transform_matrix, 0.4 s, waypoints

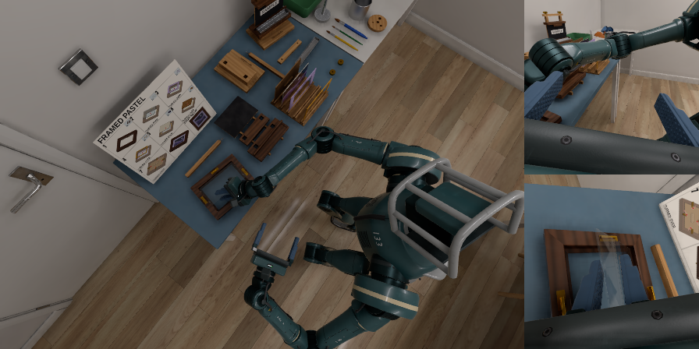R 657 58 88, 73 28 -62, 68 -40 62, 22. L 398 134 225, -6 -100 -7, -98 8 -20, 110. Base. Camera 449 179 1154, 7 -23 -97, -95 -31 0
right matrix: 0.073 0.677 0.732 0.657 0.871 -0.400 0.284 0.058 0.485 0.618 -0.619 0.088; gripper: 0.022
left matrix: -0.202 -0.977 -0.065 0.398 -0.056 0.077 -0.995 0.134 0.978 -0.197 -0.070 0.225; gripper: 0.110
base: 0.000 0.000 0.000

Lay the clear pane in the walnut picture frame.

right matrix: 0.072 0.677 0.732 0.637 0.871 -0.400 0.284 0.069 0.486 0.618 -0.619 0.052
